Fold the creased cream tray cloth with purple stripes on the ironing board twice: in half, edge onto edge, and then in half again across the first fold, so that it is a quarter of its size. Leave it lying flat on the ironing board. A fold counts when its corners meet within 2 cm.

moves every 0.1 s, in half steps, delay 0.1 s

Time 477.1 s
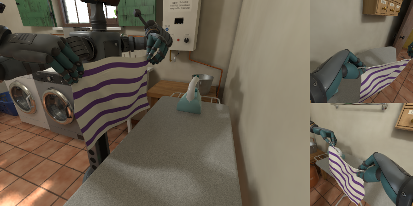C525 R452520347536579549593465488000t516541625i522552626m507551626r488547622l472549609e375525366 L497519401464573442429519567000t516456624i522447627m504449625r488453622l473451609e521509506

hold
R508516494 L508518494
R520534483 L520536483
R531542474498500499500 L529544473500500497500e502522486
R538544466497502497500 L536544468497502495500
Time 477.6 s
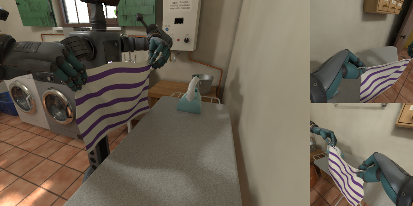C525 R455525344536579550593465488000t516541625i522552626m507551626r488547622l472549609e376525366 L501525398465573442429519567000t516456624i522447627m504449625r488453622l473451609e521512505

R541544462495504493500 L541544462495504490500
R543544460492504491500 L544544459493504486500
R541542462491504489500 L550542456493504483500
R540540463492504491500e528496480 L552542453493504486500
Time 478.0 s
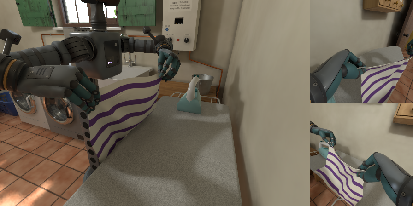C525 R465536335541579546591460488000t516541625i522552626m507551626r488547622l472549609e380523362 L511535389469574440433527569000t516456624i522447627m504449625r488453622l473451609e521518501

R539538462492506491500e534498477 L554540451493502486500
R539536462492506491500 L552536453493502486500
R539530465492504491500 L548528457492504485500
R538524466491504489500 L543522460493504483500
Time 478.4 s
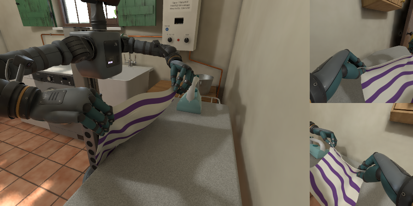C525 R475544326548578541587453487000t516540625i522552626m507551626r488547622l472549609e387522357 L523544377475574438438537569000t516456624i522447627m504449625r488453622l473451609e520522493

R535516469491504489500 L536518468493504483500e493490459
R528512474492504491500 L527514476493502486500
R516506488 L516506488495500493500
R504500498498502499500
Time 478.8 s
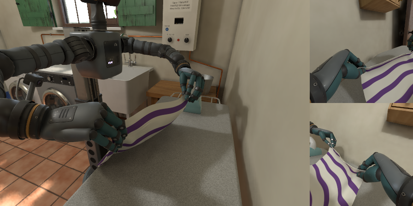C525 R482548318554576535583446488000t516540625i522551626m507551626r488547622l472549609e395518353 L531548370481574435445546569000t516456624i522447626m504449625r488453622l473451609e519522485

hold
hold
R498498506
hold
R496498507
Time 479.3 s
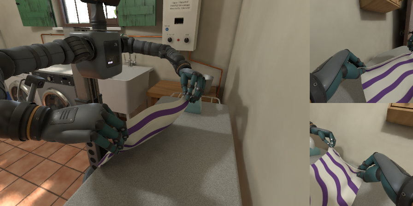C525 R483549318555576535583446488000t516540625i522551626m507551626r488547622l472549609e395517353 L532548370481574435445547569000t516456624i522447626m504449625r488453622l473451609e519522485

L495498503
hold
hold
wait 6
R491520511498504499500e492498501 L492524509498504496500
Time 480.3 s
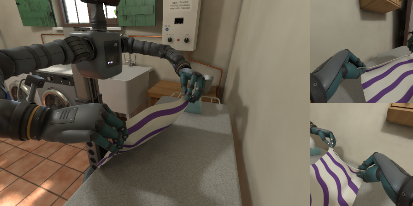C525 R482549319555576535583446488000t516540625i522551626m507551626r488547622l472549609e395518353 L531548370481574435445547569000t516456624i522447626m504449625r488453622l473451609e519522485

R483544520495506496500e478500507 L484552515497506492500
R471552530494506495500e464512519 L471560527495508490500
R459550541491506492500 L459554538493508486500
R452544548489506488500 L452548548490506481500
